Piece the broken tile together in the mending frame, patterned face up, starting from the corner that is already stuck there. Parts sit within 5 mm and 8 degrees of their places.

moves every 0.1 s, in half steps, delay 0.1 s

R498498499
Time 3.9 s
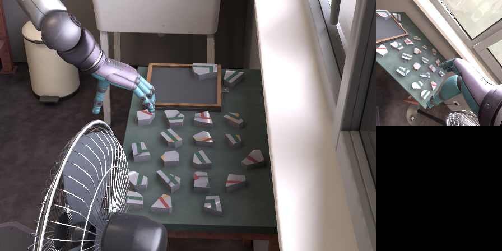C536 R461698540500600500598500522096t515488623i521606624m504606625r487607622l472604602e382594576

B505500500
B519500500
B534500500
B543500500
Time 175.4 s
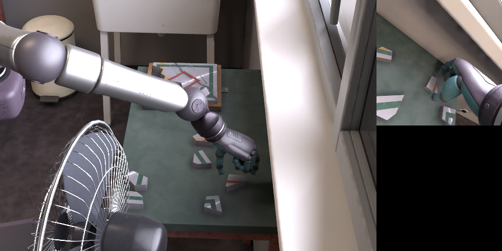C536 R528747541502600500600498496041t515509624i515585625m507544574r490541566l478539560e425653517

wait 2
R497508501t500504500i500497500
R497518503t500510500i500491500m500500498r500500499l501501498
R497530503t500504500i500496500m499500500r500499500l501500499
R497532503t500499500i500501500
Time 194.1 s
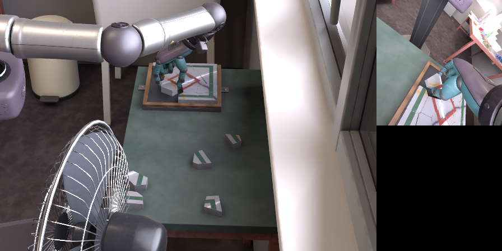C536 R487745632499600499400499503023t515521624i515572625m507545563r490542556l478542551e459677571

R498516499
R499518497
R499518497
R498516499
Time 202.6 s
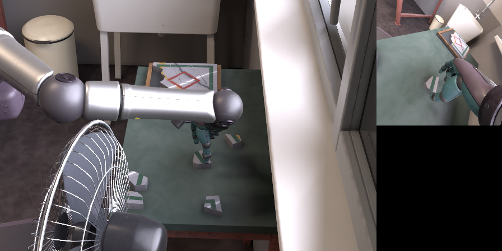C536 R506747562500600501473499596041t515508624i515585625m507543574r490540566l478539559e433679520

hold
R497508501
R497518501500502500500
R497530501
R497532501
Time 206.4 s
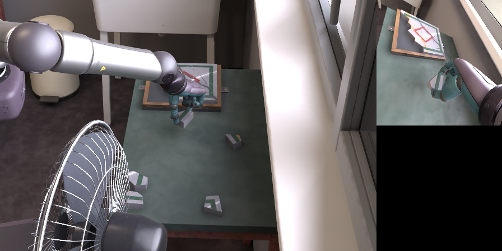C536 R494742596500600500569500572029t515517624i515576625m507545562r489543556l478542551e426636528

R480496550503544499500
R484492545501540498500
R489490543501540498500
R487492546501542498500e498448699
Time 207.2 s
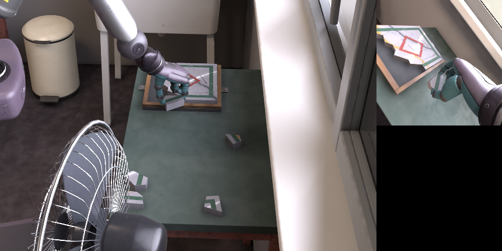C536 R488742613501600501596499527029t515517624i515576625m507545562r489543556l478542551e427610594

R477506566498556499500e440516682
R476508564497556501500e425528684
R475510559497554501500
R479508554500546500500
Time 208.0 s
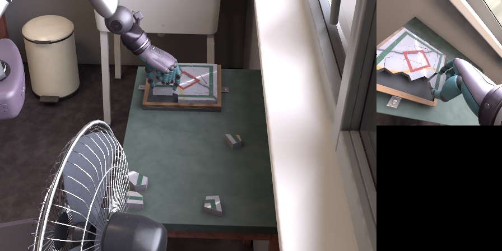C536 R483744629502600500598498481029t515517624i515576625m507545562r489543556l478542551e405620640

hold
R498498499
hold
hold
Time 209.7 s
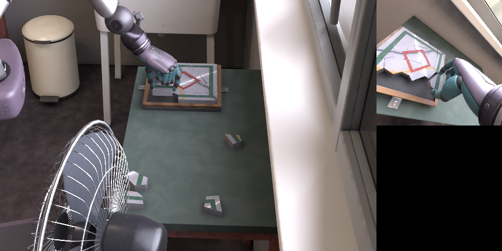C536 R483744629501600499598498481029t515517624i515576625m507545562r489543556l478542551e404621641

R499512497
R499516497
R499518496
R499518497
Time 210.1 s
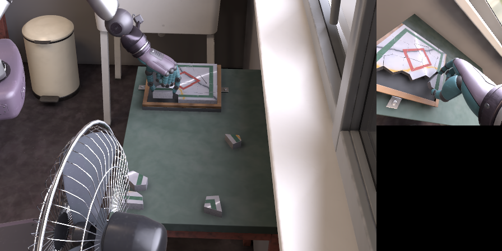C536 R483747629502600498598498481029t514517624i515576625m507545562r489543556l478542551e406623642

R499516497
R499514497
R499512497
R498508499
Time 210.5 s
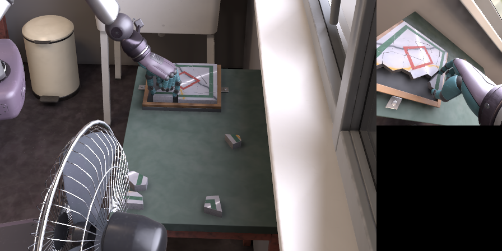C536 R483750629502600498598498481029t514517624i515576625m507545562r489543556l478542551e408624642

R501506498
hold
R499500497
hold
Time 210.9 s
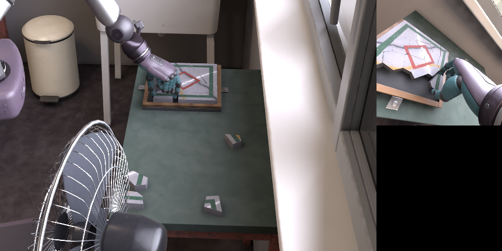C536 R483751629502600498598498481029t514517624i515576625m507545562r489543556l478542551e409625642

hold
Rt501508499i501491499
R499498497499500496500t501500500i500499500
R496496499499498489500t500498500i500502500
R494494498498498479500t500496500i500504500
R492490499498500474500
R492488498496500473500m500500501r500500501
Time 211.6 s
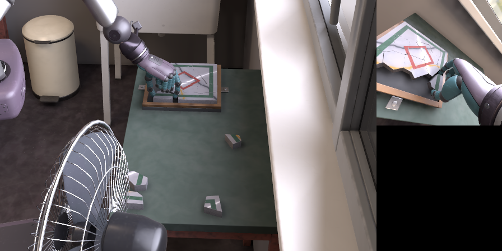C536 R483750629511599497598489482035t515513624i515580625m507545562r489543556l478542551e408625642

R496490501498500480500i500501500m500499505r501498503l500500503
R498492499i500501500m500499506r500498506l501498505
Rm500500506r500499504l500499503
Rm500500506l501498505
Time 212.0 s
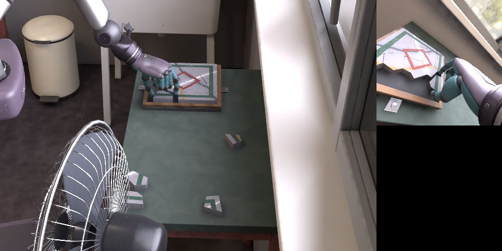C536 R483749629519598496596480482036t515512624i515581625m507544568r490540561l478540555e406626644

Rm500499505r500500502l501498503
Rl501499503
Rm500500502r500500502
Rr500500502
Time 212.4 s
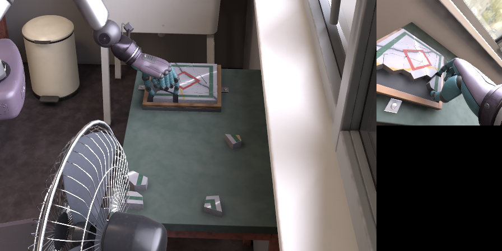C536 R483749629519598496596480482036t515512624i515581625m507544574r490540564l479539559e406626644

R501498496r500500502
R506498495r500500502
R511498493
R517498493
R519498493
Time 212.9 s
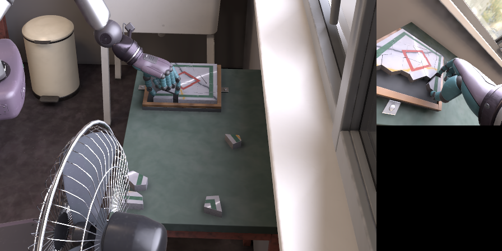C536 R484749628519598496596480482036t515511624i515581625m507544574r490540566l479539559e407626643

R519498493
R513500494
R508500496t501501501
hold
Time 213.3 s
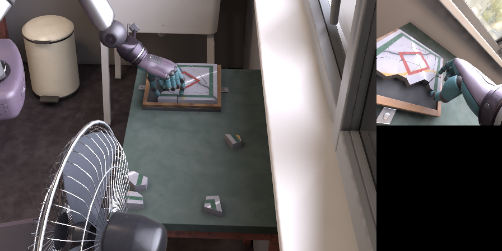C536 R487749628519598496596480482036t515511624i515581625m507544574r490540566l479539559e409626643

R501498498
hold
hold
R499496497t500497499i500503500
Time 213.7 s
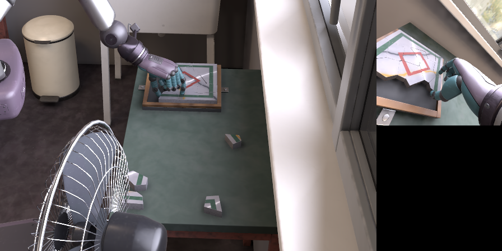C536 R487749628519598496596480482036t515512625i515582625m507544574r490540566l479539559e409626643

R496492499
R496486499
R496478499t500499500
R498470493
R496462486
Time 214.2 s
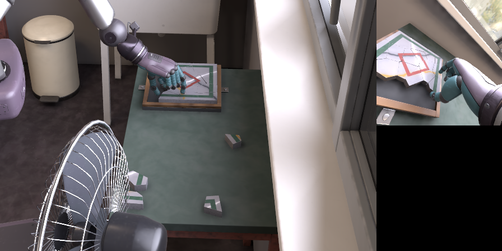C536 R487746628519598496596480482040t515509624i515584625m507544574r490540566l479539559e407624642

R491464463499498502500
R485468441499498504500
R479480407498496508500
R474490383496496513500
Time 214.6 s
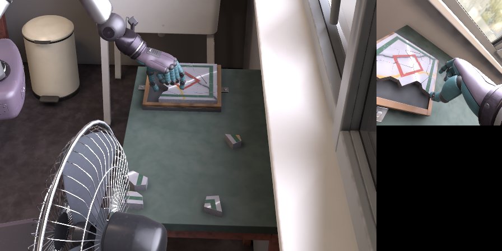C536 R486741622518598496597481483040t515509624i515584625m507544574r490540566l479539559e409617634

R470496363495494517500
R469498354493494521500
R466498349493494521500
R467498347493494521500
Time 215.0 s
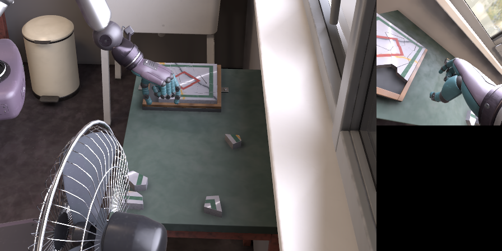C536 R481740599509599493599491487040t515509624i515584625m507544574r490540566l479539559e418610614

R465498346495492515500
R465498346497492510500
R463498346499492504500
R463498346500492500500
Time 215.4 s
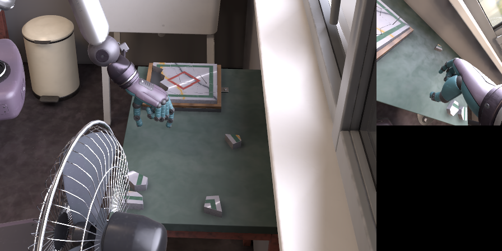C536 R476740574501599490600499491040t515509624i515584625m507544574r490540566l479539559e422606589

R463502346500492500500
R461508345500492500500
R464516350500494500500
R464522356500494500500
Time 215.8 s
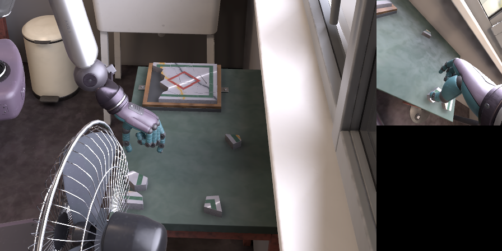C536 R470741548501599490600499496040t515509624i515584625m507544574r490540566l479539559e420606564

R469526379e492530401
R474526404500496500500e497530424
R482522438
R489516463
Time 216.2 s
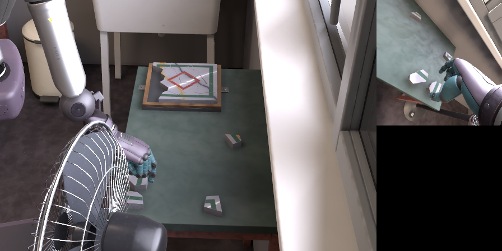C536 R466745528501600490600499498040t515509624i515584625m507544574r490540566l479539559e419611550

R495510484498498499500
hold
hold
hold
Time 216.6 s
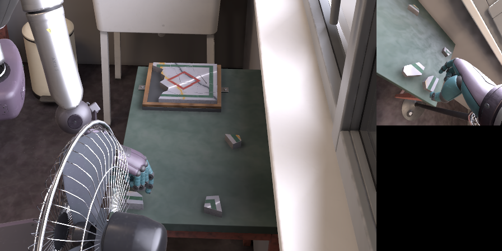C536 R465747525501599490600499499040t515509624i515584625m507544574r490540566l479539559e420612548

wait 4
R497498501
R497498503
hold
R499498504
hold
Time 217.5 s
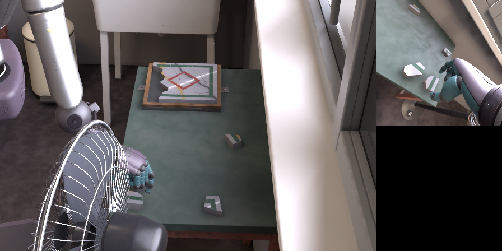C536 R465747525501599490600499499040t515509624i515584625m507544574r490540566l479539559e420612548

hold
hold
R497510501
R497520501
R497530501
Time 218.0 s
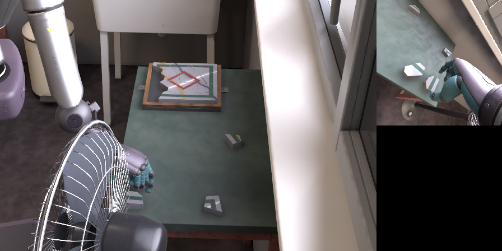C536 R465748525501599490600498499040t515509624i515584625m507544574r490540566l479539559e421613548

R500532500
R500526500
R500518500501500498500
hold
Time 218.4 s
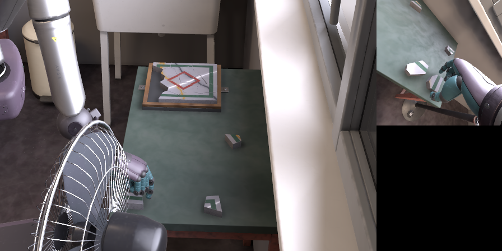C536 R465753525501599490600499499040t515509624i515584625m507544574r490540566l479539559e425617547

hold
hold
R497500501t500506500i500493500
Rt500502500i500498500
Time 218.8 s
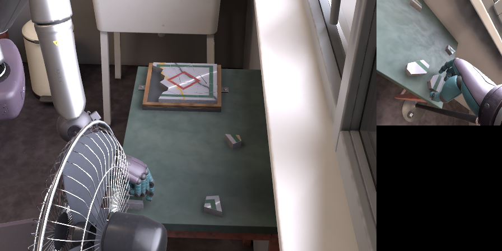C536 R465754525502599490600498499038t515510624i515583625m507544574r490540566l479539559e425618546

Rt500508500i500493500m500500499r500500499l500500499
Rt500509500m499500500r500500501l500500501
Rt500504500i500495500r500500501l500500501
Rt500498500i500499500
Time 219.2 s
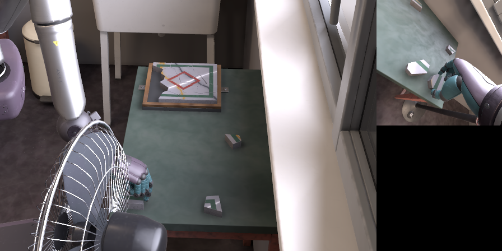C536 R465754525502599490600498499030t515516624i515577625m506544574r490540566l479539560e425618546

Rt500504499i500493499m500500499r500500499l500500499
Rt500512498i501487498m501500497r500500497l501500497
Rt501517497i502483497
Rm500500497r500500497l501501497
Rt501518497i502483497m500500497r500500497
R498500499m500500497r500500497l501500498
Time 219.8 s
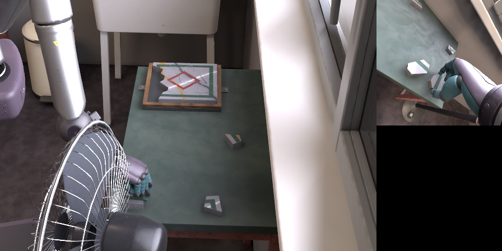C536 R465754525502599490600498499027t515517624i515575625m506544570r490540563l479539556e425618546

R498498499m500500497r500500497l500500498
R498492499m500500497l500500498
R497482501m500500497r500501497l500500498
R497466501
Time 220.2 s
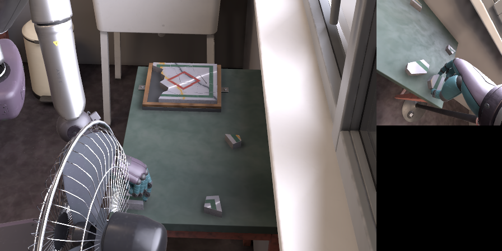C536 R465753525502599490600498499027t515517624i515575625m506544566r490540559l479540554e425617547

R499452504500502500500m500500497r500501498l500501498
R500446515500506500500
R502448534500510500500
R505458564500520500500m500501499r499501499l500501499
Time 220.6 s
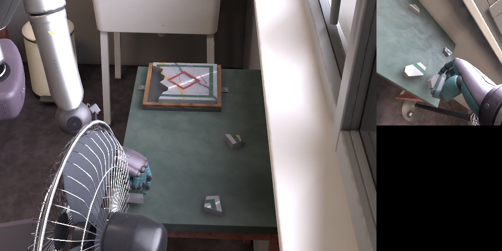C536 R465745527502599490600498497027t515517624i515575625m506544563r490541557l478541552e419610551

R509470591500530500500
R511484611500538500500
R511492617500540500500
R511498617500540500500
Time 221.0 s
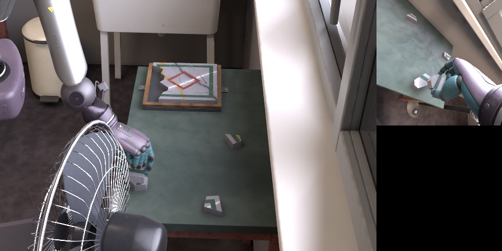C536 R467742541500600490598498481028t515517624i515575625m506545562r490542556l478541551e422606571

R510498612500540500500
R510498608500538500500
R509498604500536500500
R509498597500534500500
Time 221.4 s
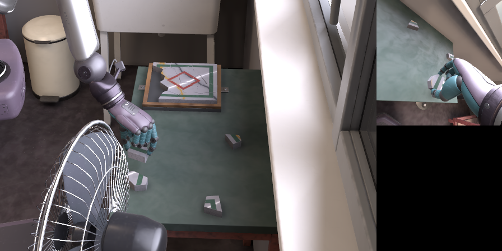C536 R468741562497600490590498457028t515517624i515575625m506545562r490542556l478541551e423608598

R509500591500532500500
R509500589500532500500
R509500589500530500500
R511498592500530500500
